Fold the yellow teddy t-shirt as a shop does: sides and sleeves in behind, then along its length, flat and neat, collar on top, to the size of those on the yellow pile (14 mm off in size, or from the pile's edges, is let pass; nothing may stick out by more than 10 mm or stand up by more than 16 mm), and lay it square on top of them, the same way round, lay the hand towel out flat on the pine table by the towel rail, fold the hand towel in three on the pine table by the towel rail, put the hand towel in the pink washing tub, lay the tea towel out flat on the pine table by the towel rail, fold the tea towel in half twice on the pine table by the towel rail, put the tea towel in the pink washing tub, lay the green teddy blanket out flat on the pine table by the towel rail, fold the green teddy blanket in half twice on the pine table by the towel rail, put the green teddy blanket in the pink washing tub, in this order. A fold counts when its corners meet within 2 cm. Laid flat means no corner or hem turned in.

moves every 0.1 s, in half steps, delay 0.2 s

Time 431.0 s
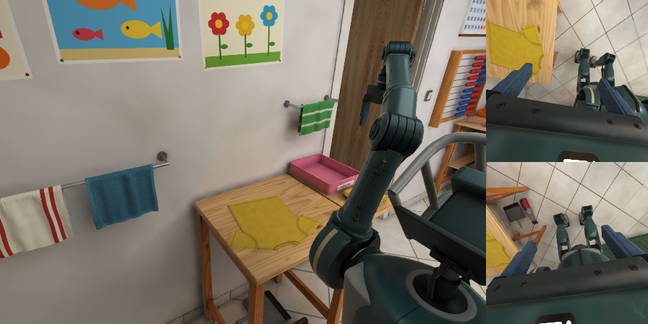C526 R655593372500600500546500411110e648558300 L605571450500600499546499411110e582552387

B509499529
B510499536
B512499542
B514499548
B515499553
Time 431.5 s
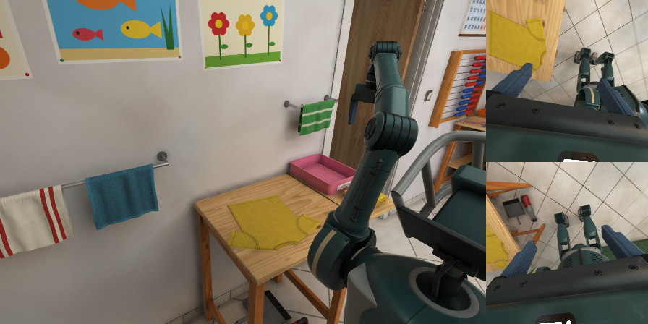C526 R654593380500600500555500416110e654558308 L597571453500600499554499416110e580552389

B516499558
B517499563
B519499568
B520498572
B521498575
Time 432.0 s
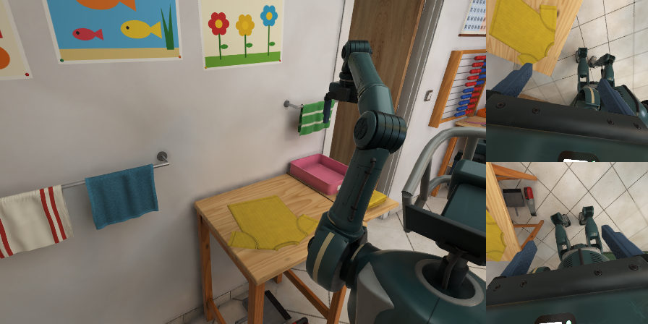C526 R649593398500600500570500429110e664558328 L578571458500600499570499429110e575552391

B522499578
B522499580
B523499582
B523499584
B524499585
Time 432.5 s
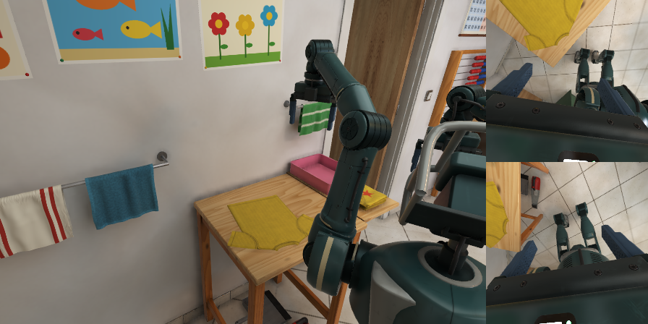C526 R637593420500600500588500452110e671558357 L552571458501600500588499452110e567552393

B524499586
B524499586
B523499585
B523499583
B523499582
